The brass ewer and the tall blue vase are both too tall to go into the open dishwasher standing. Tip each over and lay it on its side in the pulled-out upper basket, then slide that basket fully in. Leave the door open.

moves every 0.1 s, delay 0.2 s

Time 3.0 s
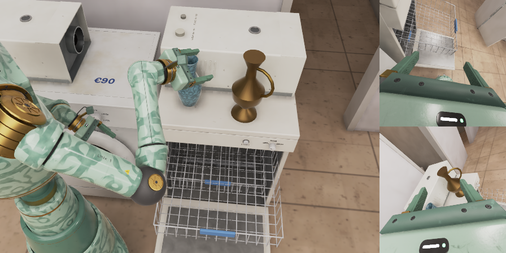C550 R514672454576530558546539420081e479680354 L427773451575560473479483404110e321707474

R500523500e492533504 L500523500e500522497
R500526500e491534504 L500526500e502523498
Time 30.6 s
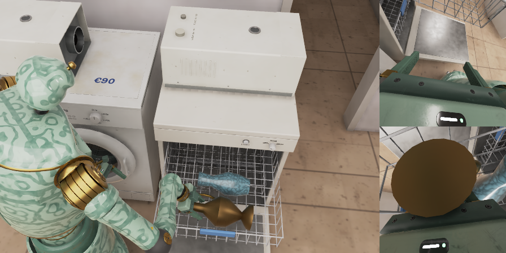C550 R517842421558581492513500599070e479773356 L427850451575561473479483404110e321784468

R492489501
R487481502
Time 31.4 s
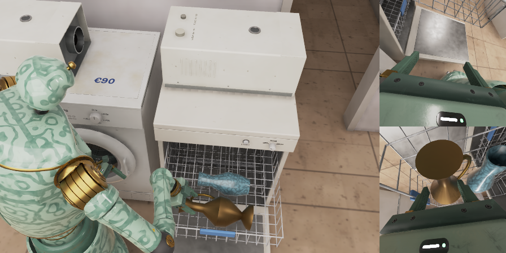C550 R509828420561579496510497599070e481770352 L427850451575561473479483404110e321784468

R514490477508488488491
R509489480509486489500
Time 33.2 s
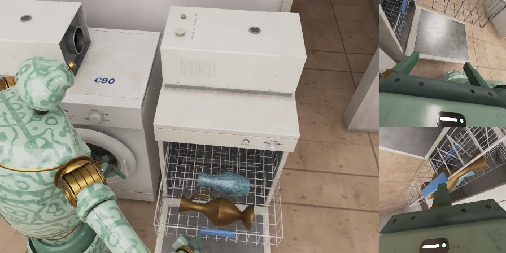C550 R514827383537559572424475560000e482728314 L427850451575561473479483404110e321784468

R522510496501497497500
R511505499
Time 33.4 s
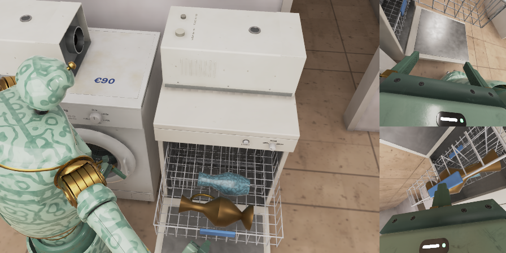C550 R523831380535558573420478556000e482733315 L427850451575561473479483404110e321784468

hold
hold
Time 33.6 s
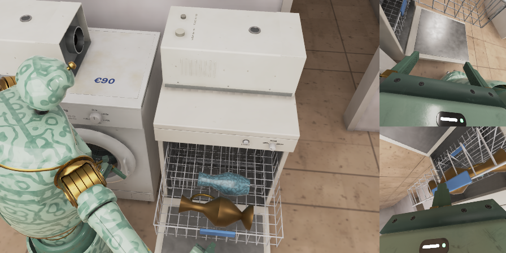C550 R527833379535557575418479554000e482736317 L427850451575561473479483404110e321784468

R500499500
R500499501500500499500
R500500505
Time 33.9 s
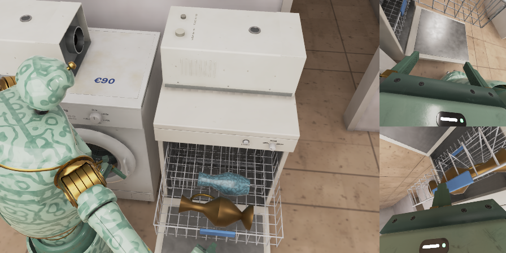C550 R527833379535557575419479554000e482737317 L427850451575561473479483404110e321784468

R499501511
R500501518
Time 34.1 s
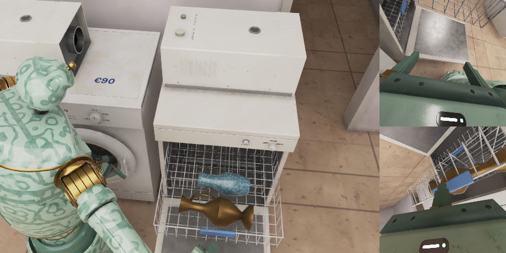C550 R527833380535557574418480554000e482737317 L427850451575561473479483404110e321784468

R500501523
R502501527501501500500
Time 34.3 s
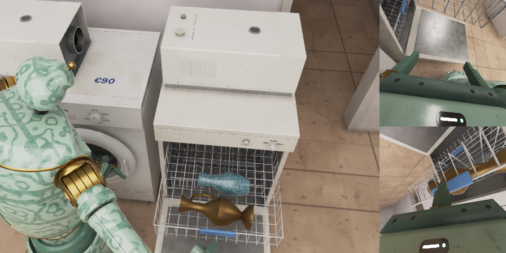C550 R527834382535556575418480554000e482738318 L427850451575561473479483404110e321784468

R503500530
R504500538e503515512
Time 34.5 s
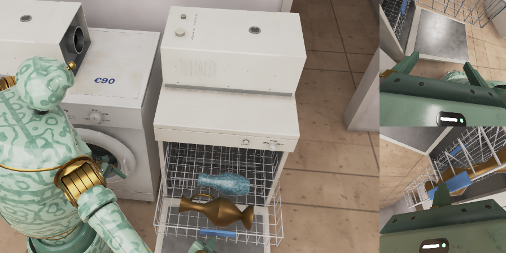C550 R527834386535556575418480554000e482740319 L427850451575561473479483404110e321784468

R505501546501500500500e503520516
R505502553502500499500e501526519
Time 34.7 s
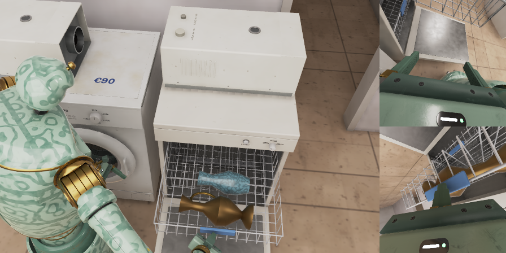C550 R527834391536556574419480555000e482742320 L427850451575561473479483404110e321784468

R505502555e498531522
R505502557502500500500e495534525
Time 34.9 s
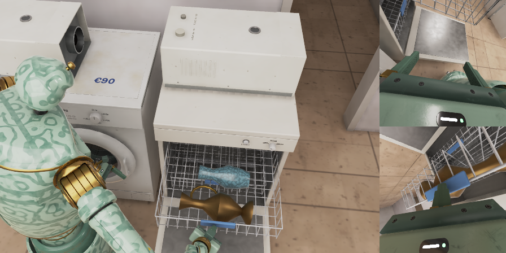C550 R528834400536556574419480555000e482746323 L427850451575560473479483404110e321783468

R505502556
R505501556
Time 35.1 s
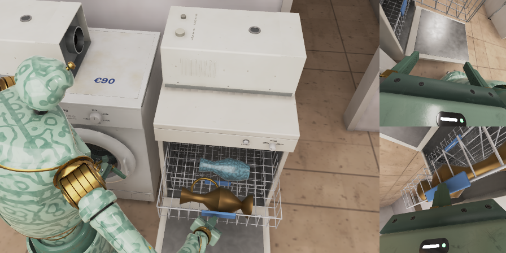C550 R529834411537555575419480555000e482752327 L427850451575561473479483404110e321784468

R504501556501500500500
R504501557502500499500
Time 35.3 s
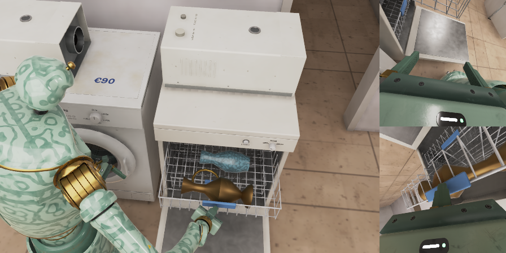C550 R531834422537554575419480555000e480759332 L427850451575561473479483404110e321784468

R504501557
R504501557502500500500
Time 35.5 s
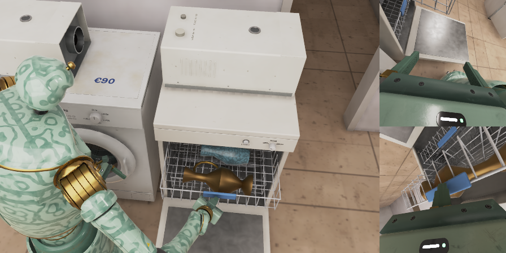C550 R532834433538554575419480555000e478767339 L427850451575561473479483404110e321784468

R503501556
R503500556
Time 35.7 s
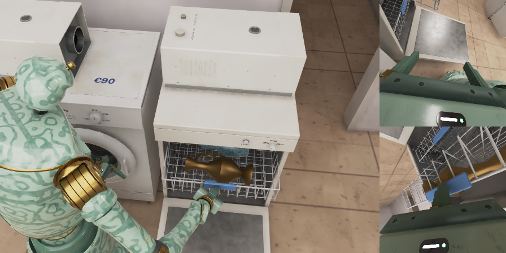C550 R533834444539552576419480555000e477772349 L427850451575561473479484404110e321784468

R503500556501499500500
R503500554502499499500
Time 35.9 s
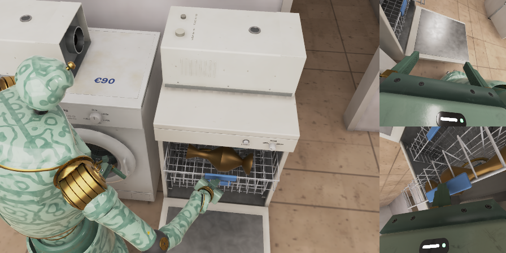C550 R534834455539552576419479556000e476776359 L427850451575561473479483404110e321784468

R502501551502500499500
R501501544
